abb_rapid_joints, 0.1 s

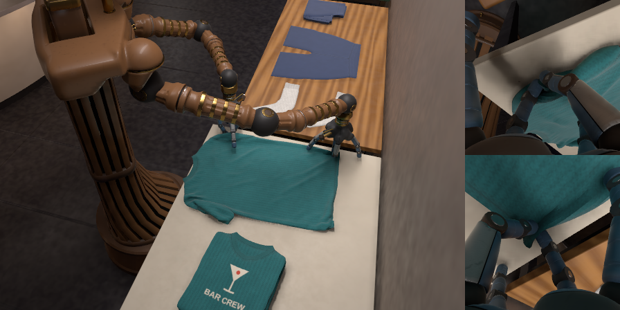R joints 38 76 -89 49 78 -82 -44, 859 -437 818, 0 0 -100, 57 82 0, 1, tips 0 -23 176, 116 0 177, 0 -3 176, -116 0 177. L joints 19 70 -101 115 69 -77 -97, 461 -135 820, -5 -21 -98, 97 -25 0, 0, tips 0 6 180, 118 0 176, -2 -13 181, -116 0 177. Torso joints 301. Base. Camera -84 -1454 2131, 27 64 -72, 92 -39 0
T_ROB_R: MoveAbsJ [38.1,76.0,-88.5,49.0,78.2,-81.9,-43.9], vmax, fine, tool0;
T_ROB_R: g_MoveTo 0.5;
T_ROB_R: Set_thumb [0.0,-23.1,175.7];
T_ROB_R: Set_index [116.1,0.0,176.8];
T_ROB_R: Set_middle [0.4,-3.0,175.5];
T_ROB_R: Set_ring [-115.5,0.0,176.9];
T_ROB_L: MoveAbsJ [19.3,70.2,-100.6,114.9,68.9,-76.5,-97.3], vmax, fine, tool0;
T_ROB_L: g_MoveTo 0.0;
T_ROB_L: Set_thumb [0.0,6.4,180.2];
T_ROB_L: Set_index [118.2,0.0,176.4];
T_ROB_L: Set_middle [-1.7,-13.0,180.5];
T_ROB_L: Set_ring [-116.2,0.0,177.0];
Set_torso [300.6];
Set_base [0.0,0.0,0.0];

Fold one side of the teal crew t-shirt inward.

T_ROB_R: MoveAbsJ [38.1,76.2,-88.3,49.3,78.2,-82.1,-43.7], vmax, fine, tool0;
T_ROB_R: g_MoveTo 0.0;
T_ROB_R: Set_thumb [0.0,-3.7,164.1];
T_ROB_R: Set_index [115.4,0.1,177.1];
T_ROB_R: Set_middle [-0.5,-32.0,151.2];
T_ROB_R: Set_ring [-115.9,0.0,176.8];
T_ROB_L: MoveAbsJ [18.9,71.3,-100.1,114.7,69.7,-77.9,-97.2], vmax, fine, tool0;
T_ROB_L: Set_thumb [0.0,-23.7,159.7];
T_ROB_L: Set_index [116.2,0.0,177.2];
T_ROB_L: Set_middle [-0.1,28.7,149.4];
T_ROB_L: Set_ring [-115.8,0.0,177.3];
